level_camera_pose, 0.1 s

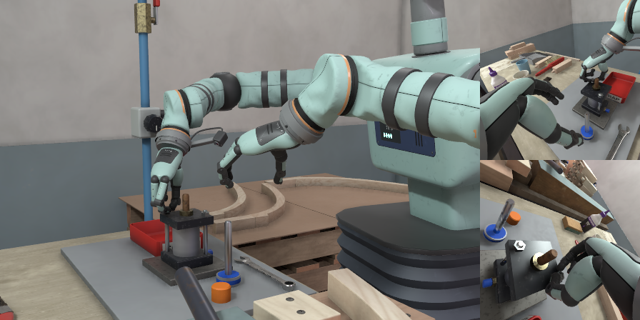R -127 233 911, 0 100 1, -33 1 -94, 2, tips 16 27 90, 16 48 91, 6 37 58. L 20 146 778, -7 82 57, 99 0 11, 60, tips 12 -3 105, 20 -75 105, 6 -76 105. Base. Camera 346, 0 15 99, 100 0 0
R468558478500600501467501406002t500500500i500500500m500500500 L505536445493582557599500511060t500500500i500500500m500500500 B500500500

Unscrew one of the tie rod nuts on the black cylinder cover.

R468558478500600500502500400000t499508497i501493497m500500498 L505537445493582557599500511060
